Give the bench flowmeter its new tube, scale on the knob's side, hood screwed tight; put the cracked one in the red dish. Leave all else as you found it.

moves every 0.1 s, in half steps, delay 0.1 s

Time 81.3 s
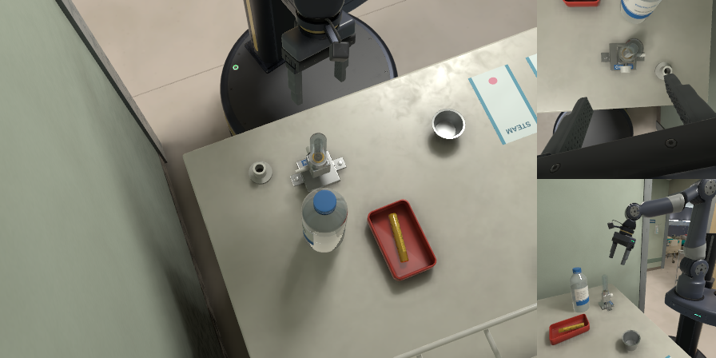C570 R504740377499594466420479444080e507660476

hold
hold
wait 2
R498500498
hold
hold
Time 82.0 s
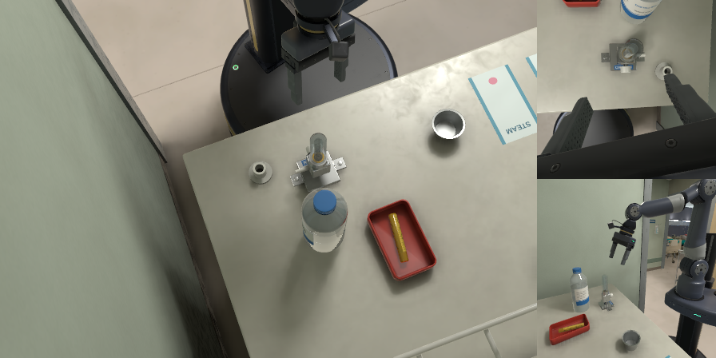C570 R504740376499594466420479444080e507660477

hold
hold
hold
hold
hold
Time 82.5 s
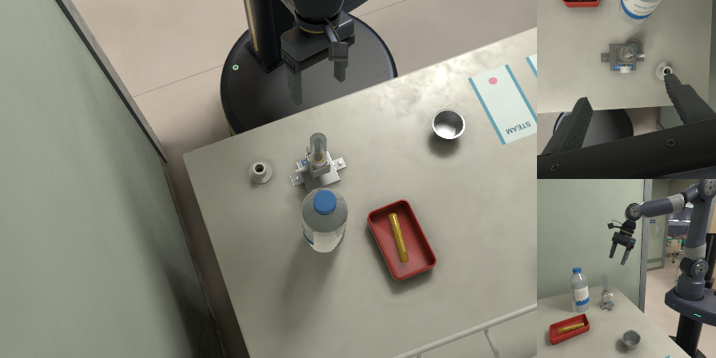C570 R504740376499594466420479444080e507660476

hold
hold
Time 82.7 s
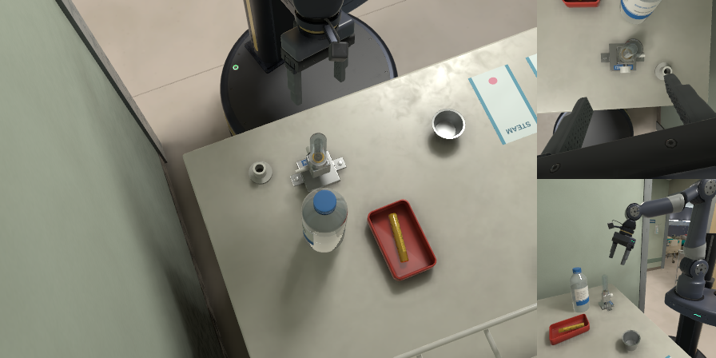C570 R504740376499594466420479444080e507660476

hold
hold
hold
hold
hold
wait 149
done
